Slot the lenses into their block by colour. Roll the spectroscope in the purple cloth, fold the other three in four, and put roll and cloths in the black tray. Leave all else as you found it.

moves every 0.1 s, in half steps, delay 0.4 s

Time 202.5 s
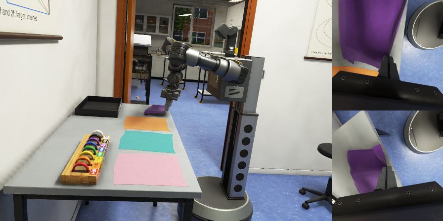C515 R516606707489599501599511487002e507504754 L510607672489599501599511487002e518512616

R529500497498500490500 L529500497499500491500
R528502496498500490500 L528500496499500491500
R527502498499500491500 L528500496499500491500
R527500498499500491500 L527502498499500493500
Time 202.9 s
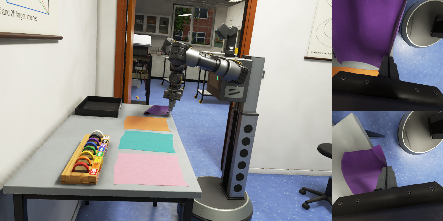C515 R522607707495600501599505487002e507506755 L517607671496600500599504487002e518512616

R525500498499500493500 L525502498499500493500
R518500499500500496500 L520500500499500493500
R513502499500500496500e502496496 L513500499
Re503494497
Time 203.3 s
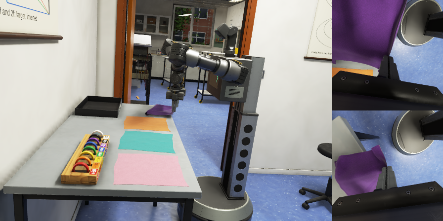C515 R528607706502600499599498487002e506507755 L523607671502600500599498487002e518513616

hold
hold
hold
R502498501500500500512 L502500501500500500512
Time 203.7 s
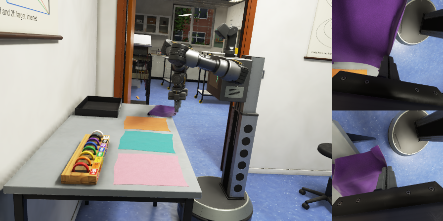C515 R532607706506600499599493487002e506508755 L527607670506600499599493487002e518513616

hold
R503496499500500500531 L504496500500500500527e502490505
R503486499 L503484499
R500472500499500502515 L500472500500500500515
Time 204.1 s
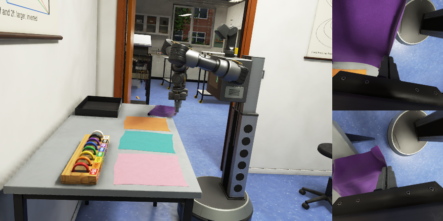C515 R533607706507600499599493487002e506507755 L527607670506600499599493487002e518513616

R488460502497500503500 L488460502504500502500
R472456499496500505505 L473456502506502502505
R456460496493502506500 L456460501509502504500
R446470494492502508500 L446470503511502505500
